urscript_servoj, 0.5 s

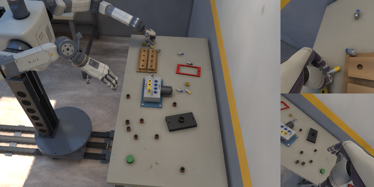R joints -8 122 26 116 102 -60 42, 488 -320 372, 0 0 -100, 100 0 0, 96, tips 15 -12 123, 21 106 124, 4 106 125, -13 107 122, -28 104 102. L joints 60 48 -69 80 36 -70 72, 661 376 19, 0 0 -100, -82 -58 0, 0, tips 15 -38 124, 16 -58 125, 6 -44 71, -9 -40 63, -21 -39 57. Torso joints 721. Base. Camera 704 -996 1144, -5 63 -77, 100 8 0
servoj([-0.1359, 2.1342, 0.4610, 2.0196, 1.7844, -1.0556, 0.7297]) # right
rq_move(0) # right
set_thumb([0.015, -0.012, 0.123]) # right
set_index([0.021, 0.106, 0.124]) # right
set_middle([0.004, 0.106, 0.125]) # right
set_ring([-0.013, 0.107, 0.122]) # right
set_little([-0.028, 0.104, 0.102]) # right
servoj([1.0399, 0.8427, -1.2108, 1.3940, 0.6289, -1.2166, 1.2650]) # left
rq_move(255) # left
set_thumb([0.015, -0.038, 0.124]) # left
set_index([0.016, -0.058, 0.125]) # left
set_middle([0.006, -0.044, 0.071]) # left
set_ring([-0.009, -0.040, 0.063]) # left
set_little([-0.021, -0.039, 0.057]) # left
set_torso([0.721])
set_base([0.000, 0.000, 0.0000])

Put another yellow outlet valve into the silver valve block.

servoj([-0.1353, 2.1339, 0.4615, 2.0175, 1.7863, -1.0570, 0.7271]) # right
servoj([1.1112, 0.8954, -1.2080, 1.5437, 0.7239, -1.2277, 1.1041]) # left
set_thumb([0.016, -0.041, 0.123]) # left
set_index([0.017, -0.054, 0.124]) # left
set_middle([0.006, -0.044, 0.067]) # left
set_ring([-0.010, -0.041, 0.060]) # left
set_little([-0.022, -0.041, 0.054]) # left
set_torso([0.720])
